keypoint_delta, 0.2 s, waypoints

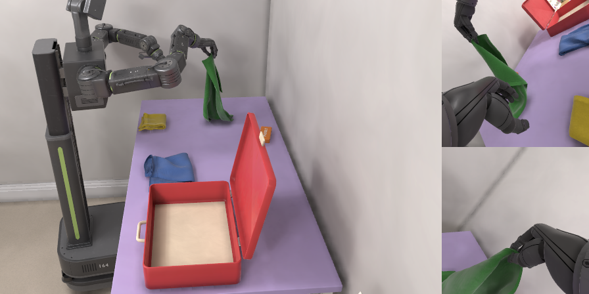R -40 710 2053, 35 91 20, 80 -40 45, 0, tips 12 34 105, 19 44 106, 2 41 107, -11 38 102, -23 40 92. L -264 875 2179, 15 98 -9, -84 18 52, 44, tips 12 -11 104, 18 -68 105, 3 -67 106, -11 -68 102, -23 -70 92. Base. Camera 1097, 0 51 86, 100 0 0

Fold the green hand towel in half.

R496477491497501500504497505t505535481i497481491m503488493r500500500l500500500 L500500500496501503504499498t500499500i500500500m500501500r500501500l500500500 B500500500
